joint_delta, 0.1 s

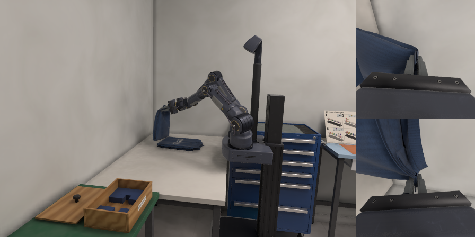R joints -11 36 -53 96 -40 -36 126, 646 -457 325, 94 -19 -27, 28 2 96, 8. L joints -47 69 -5 59 -106 37 22, 672 -239 325, 94 -19 -27, 28 0 96, 8. Torso joints 572. Base. Camera 169 1845 614, 17 -97 -17, -98 -18 2

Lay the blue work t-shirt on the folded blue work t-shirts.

R514502509492481496513499 L496505499498501508504497 B500500500
